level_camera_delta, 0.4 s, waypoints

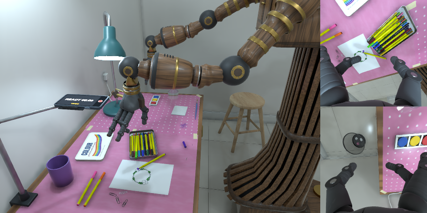R -64 537 1353, 0 100 0, -19 0 -98, 70, tips 0 -52 145, 23 102 129, 0 36 138, -23 102 129. L -116 478 721, -2 100 -1, 64 3 77, 71, tips 0 52 145, 23 -102 129, 0 -37 138, -23 -102 129. Camera 625, -2 48 88, 100 4 0

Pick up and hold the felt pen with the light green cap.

R500500500500500500471t500516488i500500500m500487493r500500500 L501525522499535502478t500485488i500500500m500507492r500500500
